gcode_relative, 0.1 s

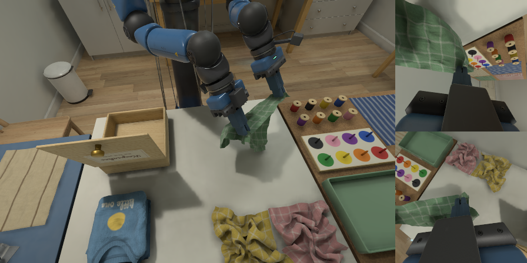R 551 116 210, 47 40 -79, 65 -76 0, 2. L 428 264 210, 47 40 -78, -64 77 1, 2. Base. Camera 826 -25 609, -58 4 -81, 12 99 -4

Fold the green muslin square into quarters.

T1 G91 G1 X-12.7 Y-10.5 Z-13.8 A0.0 B0.0 C0.0 S1.9
T2 G91 G1 X-12.9 Y-10.8 Z-13.2 A0.0 B0.0 C0.0 S4.0
